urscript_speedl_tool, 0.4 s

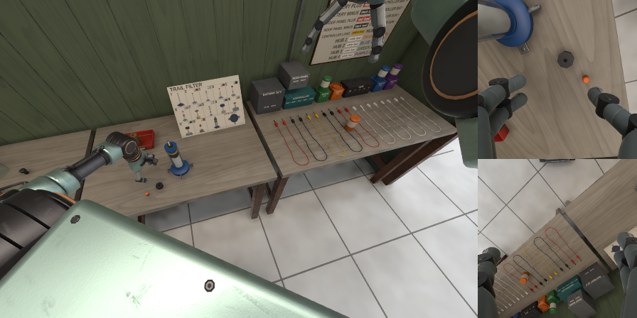R 229 195 448, 0 100 0, -93 0 37, 126, tips 0 -75 146, 12 74 147, -12 74 147. L -409 710 442, -5 99 15, -14 14 -98, 69, tips 0 43 145, 12 -42 147, -12 -42 147. Base. Camera 865, 0 81 58, 100 0 0

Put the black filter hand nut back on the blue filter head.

speedl(in_tool([0.000, 0.000, 0.000, 0.00, 0.00, 0.00]), a=5) # right
rq_move(0) # right
set_thumb([0.000, 0.000, 0.000]) # right
set_index([0.000, 0.000, 0.000]) # right
set_middle([0.000, 0.000, 0.000]) # right
speedl(in_tool([0.007, 0.016, 0.121, -0.17, 0.03, -0.67]), a=5) # left
rq_move(115) # left
set_thumb([0.000, 0.000, 0.000]) # left
set_index([0.000, 0.000, 0.000]) # left
set_middle([0.000, 0.000, 0.000]) # left
set_base([0.000, 0.000, 0.000])
